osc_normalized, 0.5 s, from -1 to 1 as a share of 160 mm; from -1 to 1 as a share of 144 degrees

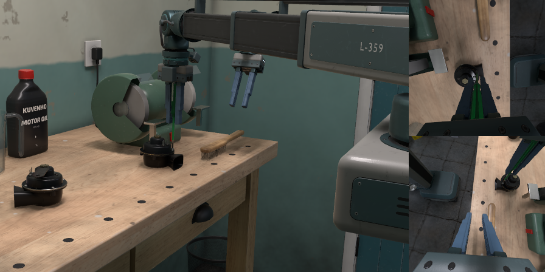R 606 -523 1037, -1 50 -87, 100 0 -1, 24. L 712 -355 1006, 0 0 -100, -100 4 0, 15. Camera 14 922 1289, 42 -88 -22, -90 -44 4

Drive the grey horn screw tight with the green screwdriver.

[0.000, 0.000, 0.000, 0.000, 0.000, 0.000, 0.39, -0.004, 0.013, -0.001, 0.000, 0.000, -0.442, 0.88]
